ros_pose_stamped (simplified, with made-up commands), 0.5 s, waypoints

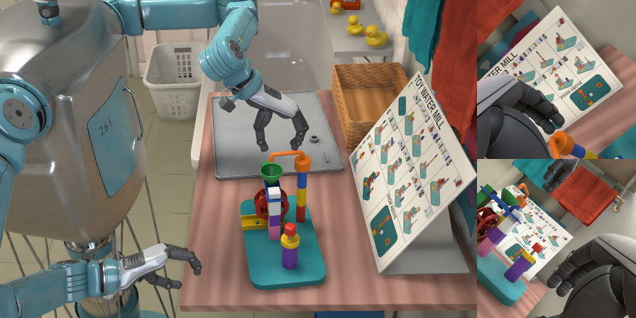R 310 -205 98, 60 30 -74, 66 34 67, 36, tips 15 21 125, 21 72 125, 5 73 126. L 471 19 271, 1 -1 -100, -96 -27 -1, 46, tips 15 -16 124, 21 -78 126, 4 -78 125. Base. Camera 578 -925 930, -16 79 -59, 98 18 -4
right_pose: {position: {x: 0.3102, y: -0.2050, z: 0.0982}, orientation: {x: 0.489, y: 0.795, z: 0.305, w: 0.188}}
right_gripper: {position: 0.0363}
right_thumb: {thumb_x: 0.0155, thumb_y: 0.0210, thumb_z: 0.1248}
right_index: {index_x: 0.0212, index_y: 0.0720, index_z: 0.1251}
right_middle: {middle_x: 0.0046, middle_y: 0.0726, middle_z: 0.1256}
left_pose: {position: {x: 0.4707, y: 0.0190, z: 0.2715}, orientation: {x: -0.795, y: 0.606, z: -0.006, w: 0.001}}
left_gripper: {position: 0.0463}
left_thumb: {thumb_x: 0.0150, thumb_y: -0.0164, thumb_z: 0.1244}
left_index: {index_x: 0.0209, index_y: -0.0775, index_z: 0.1255}
left_middle: {middle_x: 0.0044, middle_y: -0.0778, middle_z: 0.1249}
base: {forward: 0.0000, left: 0.0000, turn_left: 0.000}

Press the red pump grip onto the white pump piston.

right_pose: {position: {x: 0.3103, y: -0.2050, z: 0.0985}, orientation: {x: 0.489, y: 0.795, z: 0.304, w: 0.189}}
right_gripper: {position: 0.0362}
right_thumb: {thumb_x: 0.0153, thumb_y: 0.0210, thumb_z: 0.1248}
right_index: {index_x: 0.0211, index_y: 0.0728, index_z: 0.1251}
right_middle: {middle_x: 0.0044, middle_y: 0.0725, middle_z: 0.1251}
left_pose: {position: {x: 0.4379, y: 0.0687, z: 0.2987}, orientation: {x: -0.755, y: 0.656, z: -0.002, w: 0.001}}
left_gripper: {position: 0.0466}
left_thumb: {thumb_x: 0.0152, thumb_y: -0.0157, thumb_z: 0.1244}
left_index: {index_x: 0.0208, index_y: -0.0771, index_z: 0.1255}
left_middle: {middle_x: 0.0044, middle_y: -0.0779, middle_z: 0.1249}
base: {forward: 0.0001, left: 0.0000, turn_left: 0.000}
